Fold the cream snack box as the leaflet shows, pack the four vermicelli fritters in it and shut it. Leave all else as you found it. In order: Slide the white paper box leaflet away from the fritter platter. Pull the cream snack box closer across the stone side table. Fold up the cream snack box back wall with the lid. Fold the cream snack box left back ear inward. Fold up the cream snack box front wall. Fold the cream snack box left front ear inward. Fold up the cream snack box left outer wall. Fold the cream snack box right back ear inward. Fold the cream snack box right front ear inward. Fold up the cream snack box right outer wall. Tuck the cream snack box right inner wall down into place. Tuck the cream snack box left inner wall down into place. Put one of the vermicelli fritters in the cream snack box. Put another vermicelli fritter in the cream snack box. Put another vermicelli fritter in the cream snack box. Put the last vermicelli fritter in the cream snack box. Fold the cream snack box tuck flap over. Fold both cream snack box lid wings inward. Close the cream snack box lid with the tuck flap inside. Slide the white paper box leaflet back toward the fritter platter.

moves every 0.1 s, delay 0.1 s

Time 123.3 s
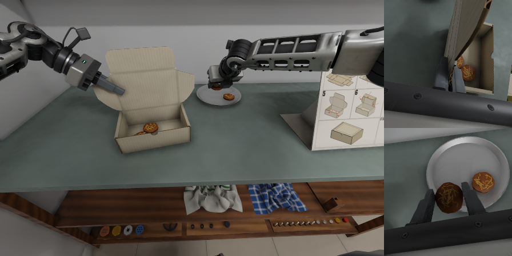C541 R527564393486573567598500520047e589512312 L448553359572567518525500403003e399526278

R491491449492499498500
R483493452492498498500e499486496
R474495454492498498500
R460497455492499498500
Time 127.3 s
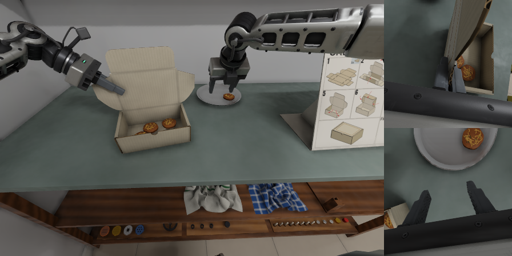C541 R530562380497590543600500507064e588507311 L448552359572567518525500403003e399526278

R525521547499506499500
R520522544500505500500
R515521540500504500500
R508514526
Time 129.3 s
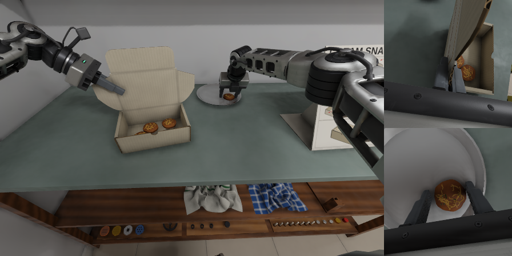C541 R545585409501591541600500497053e570525320 L448552359572567518525500403003e399526278

hold
R501498500
R501493500
R500484500
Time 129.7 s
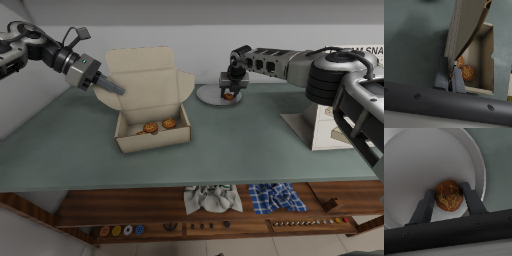C541 R545585409502591540600500496049e570525320 L448552359572567518525500403003e399526278

R499474500
R500475500
R500486500
hold
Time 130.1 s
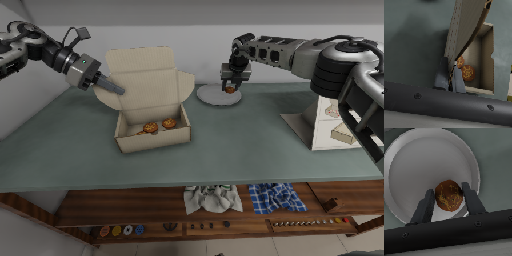C541 R545576409502591541600500496047e571521320 L448552359572567518525500403003e399526278

hold
hold
R493490481499498500500
R486481462498496500500
R483475453498495500500e533475485
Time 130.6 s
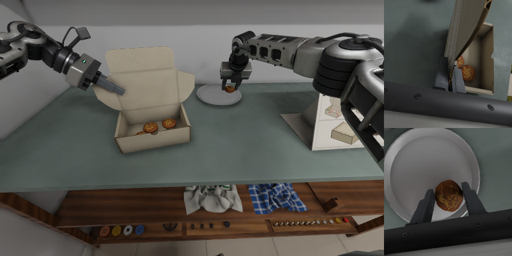C541 R544574406501592540600500498047e574519319 L448552358572567518524500403003e399526278

R477476450497494499500e523476486
R471479448496494500500e516480488
R468483449496494500500
R464487451496494500500
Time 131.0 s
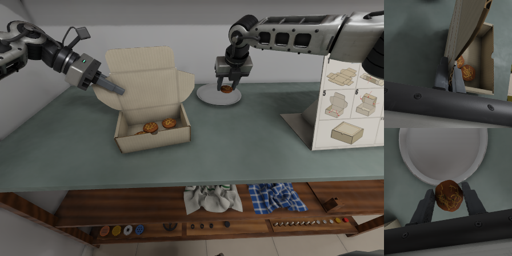C541 R534564385498593537600499506047e585509313 L448552359572567518525500403003e399526278

R460492453496494500500
R456496455496494500500
R452497456497494500500
R448499460497494499500e468489507
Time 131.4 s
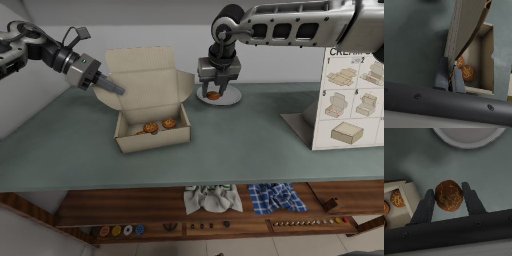C541 R517560364496595532599499515047e583504313 L448552359572567518525500403003e399526278

R446501468497495499500e460490508
R445504474497496500500e456495508
R446509478498497501500e455501507
R455517483499498500500e460506505
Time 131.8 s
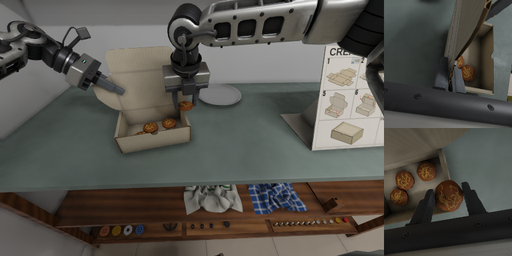C541 R494560349494596528597499523047e566500316 L448552359572567518525500403003e399526278

R472525490e473509504
R486531497
R494536501
R497535504500499501500
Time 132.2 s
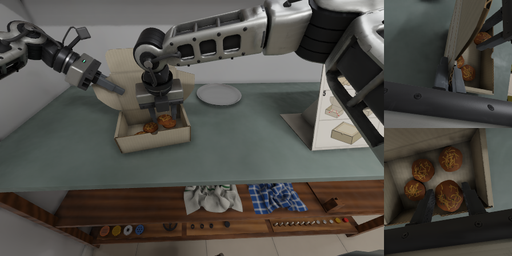C541 R480570345494596527597499524047e553504318 L448552359572567518525500403003e399526278

R499528506
R499520505
R500515502
R500510500
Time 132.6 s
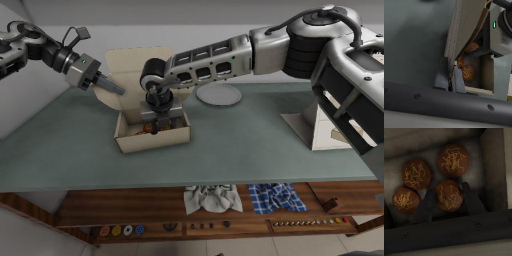C541 R479583346493596527597500525047e551511320 L448552359572567518525500403003e399526278

hold
hold
R500500500
hold
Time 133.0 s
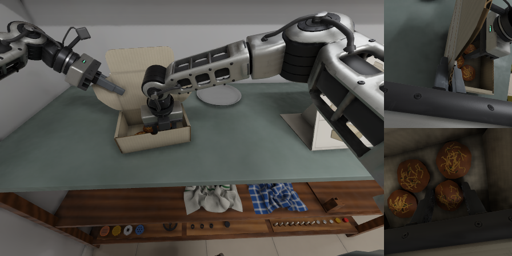C541 R479586347493596527597500525047e551512320 L448552359572567518525500403003e399526278

R500500500500500500514
hold
hold
hold
R500494500
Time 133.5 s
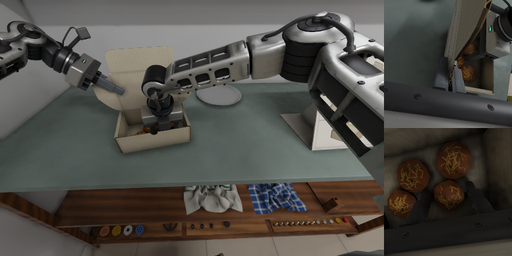C541 R479586347493596527597500525061e551512320 L448552359572567518525500403003e399526278

R500481499
R501467498
R503455498
R504449498499502501496
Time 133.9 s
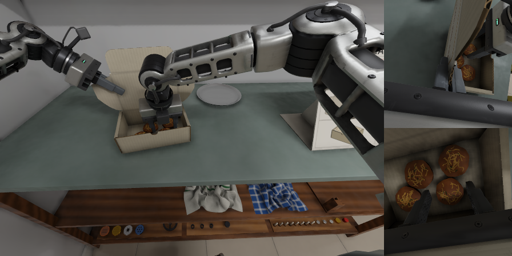C541 R479578346493596527597500525061e552509319 L448552359572567518525500403003e399526278

R502451498498505503500
R498455500496512508481
R495459501494522515500e511486494
R494462501491530520484e514489495
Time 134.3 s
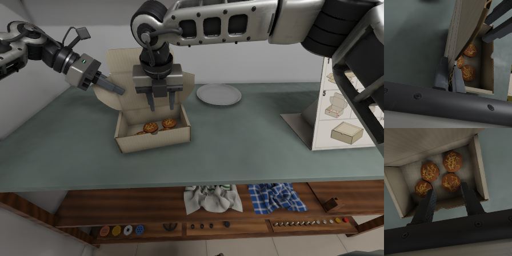C541 R479556345490596525599506516041e556500317 L448552359572567518525500403003e399526278

R492464501489534523500e516493496
R491465503487534523490e515495497
R490465504486531521500
R488465506484528521493
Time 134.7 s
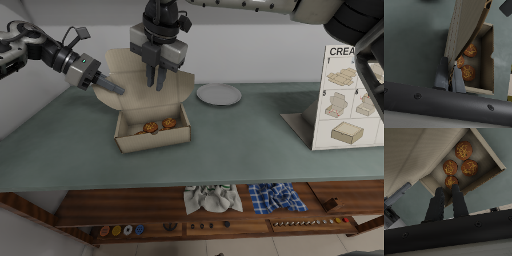C541 R476540346469593519587536466015e562496315 L448552359572567518524500403003e399526278

R486465509479528522500
R485466513476528523494
R483469517476525522500
R482476521480519518500
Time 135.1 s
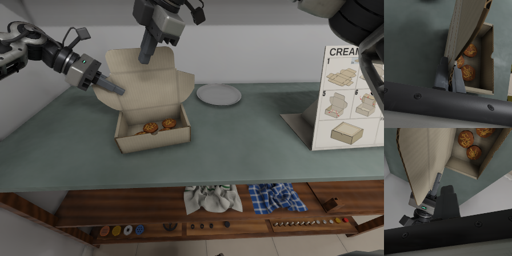C541 R470525350446584510549541423000e563497315 L448552359572567518525500403003e399526278

R482486525487512511500
R483495530494506506500
R483502534498502502500
R488511527499501500500
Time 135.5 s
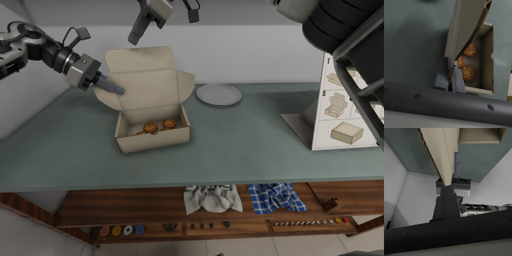C541 R463518361433574505525529408000e554500317 L448552359572567518525500403003e399526278

R495521510498500499500
R502522494496500499500
R506512481495500499500
R507505473496500499500
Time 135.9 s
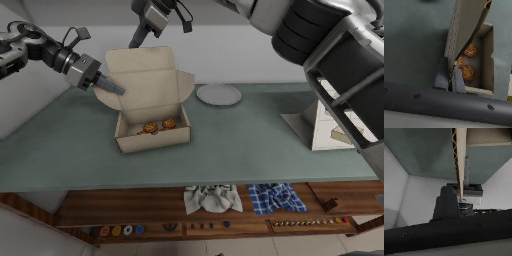C541 R460525366433574502524525406000e547505318 L448552359572567518525500403003e399526278

R508505470498500499500
R507509472e528496498
R506517477
R505524482501499499500
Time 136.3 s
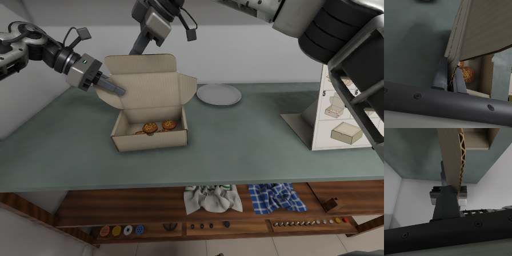C541 R462527355433574501524522405000e559504318 L449552358572567518523502403005e399526278

R505529488504500500500
R504531496507500501500
R502531502510499501500
R500527505511499501500
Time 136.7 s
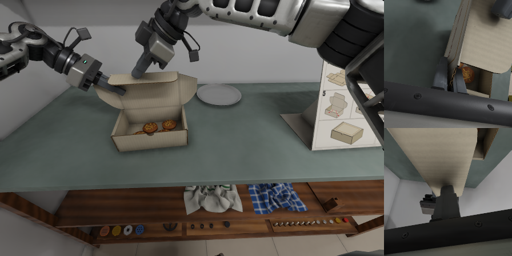C541 R464537350432573506523529407000e567507318 L449552358572567518523501403005e399526278

R500521505508500500500
R500515503504500499500
hold
hold
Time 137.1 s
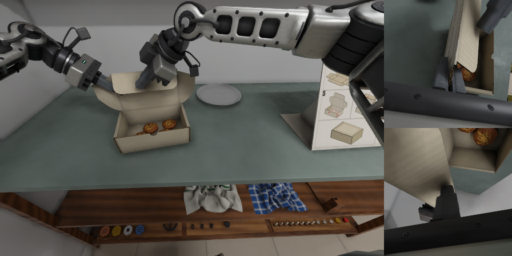C541 R463544351430570514523541412000e570509318 L448552358572567518524500403003e399526278

hold
R500503502
hold
hold
L499499501
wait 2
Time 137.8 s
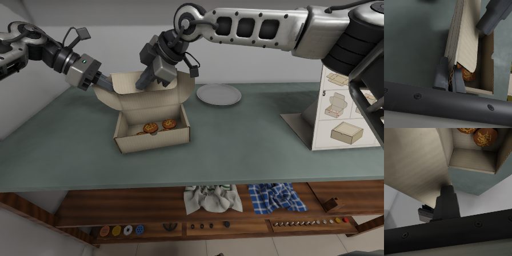C541 R463545352430570514523541412000e569509318 L448552359572567518524500403003e399526278

R501500500497500499500
R501494498494500498500
R501481497488500496500
R501467498484500495500 L499499499500500500521
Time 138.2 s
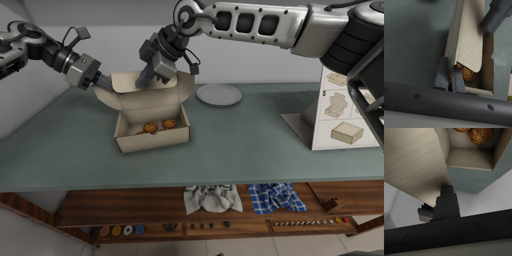C541 R464543350431572509524534409000e569509318 L448552359572567518525500403003e399526278

R499461505485501496500 L500500499
R499464512489500497510 L500500500500500499520
R514478515494500499508
R534491517498500500517 L500501500
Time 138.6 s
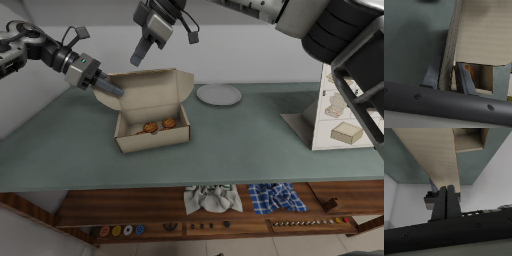C541 R464527353436576495525514404008e559504318 L448552359572567519525500403026e399526278

R556497521
R567500524500500500516e539504495
R562506524499500498500
R552513523498501494511
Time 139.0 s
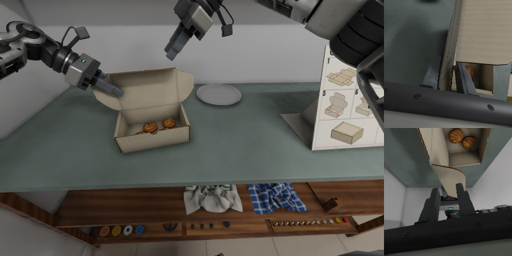C541 R489526363435576494524513404029e571505317 L448552359572567518525500403026e399526278

R544525523495501489500
R537532522493502487500 L500500500
R521523514495501491500
R507508505
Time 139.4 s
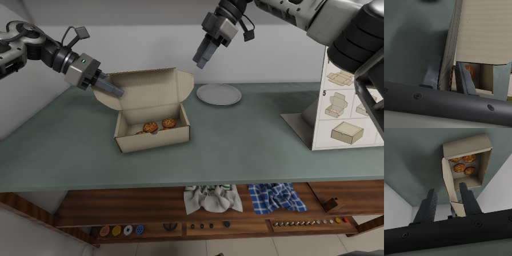C541 R507537372447584489524502403040e572508317 L448552359572567518525500403026e399526278

hold
hold
hold
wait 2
L501500499
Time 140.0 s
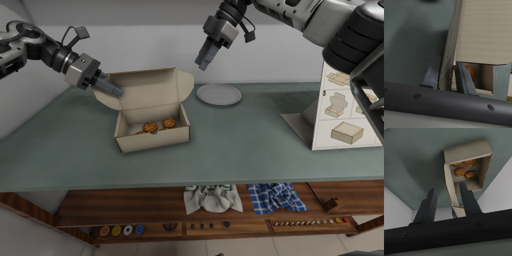C541 R508538373448585489524502403040e570509318 L448552359572567518525500403026e399526278

hold
hold
hold
R492512499500500500497 L484499496498496508500
R484524499 L470496491496493515497
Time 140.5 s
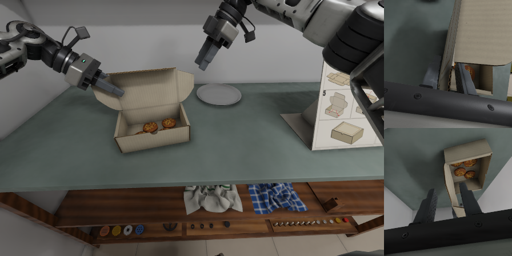C541 R507538373448585489524502403040e570509318 L448552358572567518525500403026e399526278

R483527499499500499494 L468495490496492516500
R486522499499500500485 L474497492496493513500
R490515500 L481498495497495510500
R494509500500500500478 L488498497498497506477
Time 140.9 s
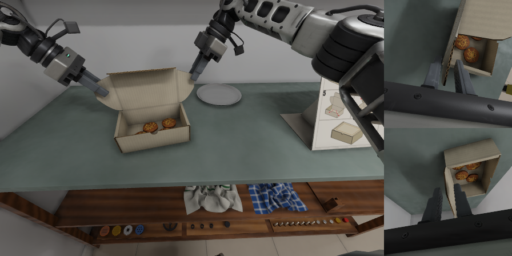C541 R501548372449585488524501403022e568513319 L436551355554581521535501406023e395519273

R497504500 L495499498499499503500
hold
hold
R500502500500502499500 L499500500500499500500
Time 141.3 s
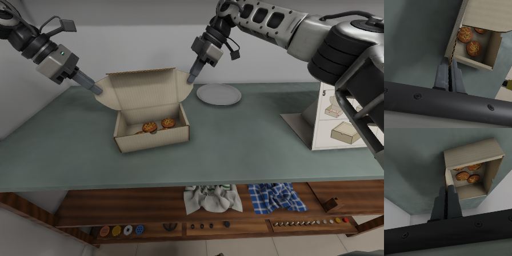C541 R499550372448585488524501403002e567514320 L433550354549585521538501407002e394518273

R501502496500514499500 L500501497500491500500
R501503491500526500500e539491489 L503500494500483501500e487493483
R501503487500534500500 L505500492499476501500
R499503486500537499500 L506501491499471500500
